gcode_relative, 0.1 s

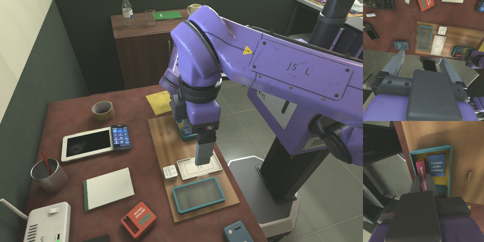R 393 -93 41, -35 1 -94, 93 8 -35, 17. L 481 211 301, 0 0 -100, 0 -100 0, 94. Base. Camera 577 484 643, -17 -69 -71, -97 23 1

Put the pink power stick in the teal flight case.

T1 G91 G1 X1.3 Y-1.0 Z0.6 A0.0 B0.0 C0.0 S7.8
